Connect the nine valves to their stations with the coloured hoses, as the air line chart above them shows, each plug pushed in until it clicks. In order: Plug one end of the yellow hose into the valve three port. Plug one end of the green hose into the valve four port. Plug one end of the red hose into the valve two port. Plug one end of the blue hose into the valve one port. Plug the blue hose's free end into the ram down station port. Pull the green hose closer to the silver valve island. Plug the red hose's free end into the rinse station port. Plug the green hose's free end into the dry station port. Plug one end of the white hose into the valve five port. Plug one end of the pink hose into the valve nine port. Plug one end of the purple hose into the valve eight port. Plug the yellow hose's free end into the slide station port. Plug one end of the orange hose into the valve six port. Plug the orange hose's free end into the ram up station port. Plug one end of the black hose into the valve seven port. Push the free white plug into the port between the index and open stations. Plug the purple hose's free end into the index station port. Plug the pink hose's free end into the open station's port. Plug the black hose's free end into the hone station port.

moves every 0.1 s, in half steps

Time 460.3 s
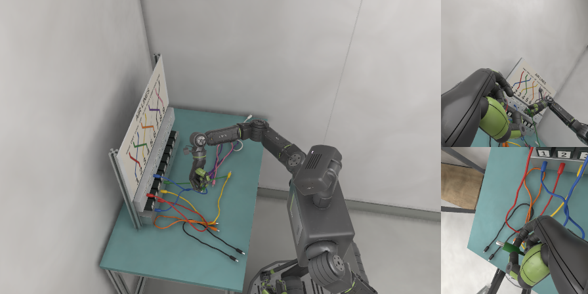C550 R475885507554540426434575492001t518536606i518559608m506545563r490543556l478542551e537859571 L539875401485490598585549518017t517475606i517431608m506456575r490460566l479461559e638894378

R487506505503528473500
R485508506506532469500
R482508508508540466500
R480508509509544463500
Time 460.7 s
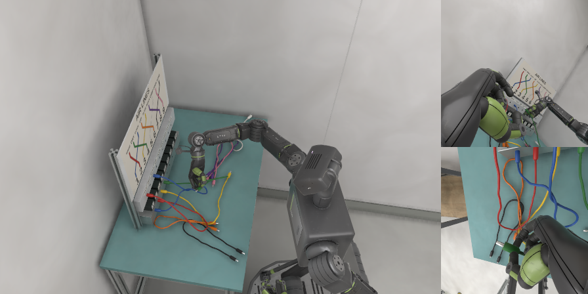C550 R472886508544533416451587509001t518536606i518559608m506545563r490543556l478542551e536859571 L539875401485490598585549518017t517475606i517431608m506456575r490460566l479461559e638894378

R478510510511546462500
R476510511515546464500
R474512510517548465500
R471510509519550469500
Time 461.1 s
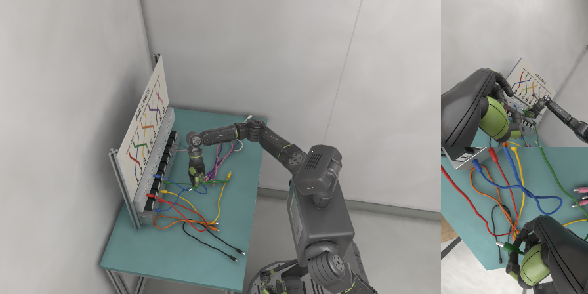C550 R465889511517534408487594532001t518536606i518559608m506545563r490543556l478542551e534858570 L539875401485490598585549518017t517475606i517431608m506456575r490460566l479461559e638894378

R468512509525548475500
R464510509530548481500
R460508506537546489500
R457508505544544496500
